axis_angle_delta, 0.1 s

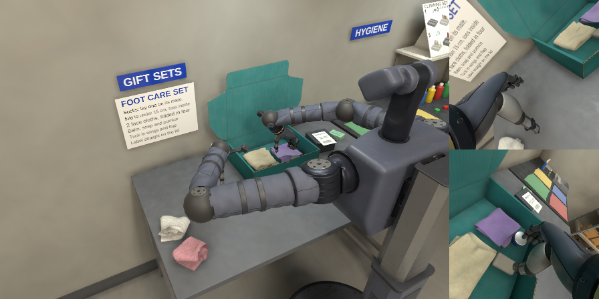R 588 -34 923, 1 2 -100, 5 -100 -2, 60, tips 15 9 124, 21 85 126, 4 84 125, -12 85 122, -28 87 109. L 512 342 963, 0 1 -100, -99 16 0, 96, tips 15 13 123, 21 -106 124, 4 -106 125, -13 -107 121, -27 -101 104. Base. Camera -423 731 1809, 74 -33 -58, -43 -90 -3

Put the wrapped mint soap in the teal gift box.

right position: 0.3 -2.6 1.7; rotation: 0.35 0.26 0.90 2.0; gripper: 6.2; thumb: 0.0 0.0 0.0; index: 0.0 0.1 0.0; middle: 0.0 0.1 0.0; ring: 0.0 0.1 0.0; little: 0.0 0.1 0.0
left position: 0.0 0.0 0.0; rotation: 0.99 -0.08 0.12 0.1; thumb: 0.0 0.0 0.0; index: 0.0 0.0 0.0; middle: 0.0 -0.1 -0.1; ring: 0.0 0.0 0.0; little: -0.1 -0.3 -0.2
base: 0.0 0.0 0.0
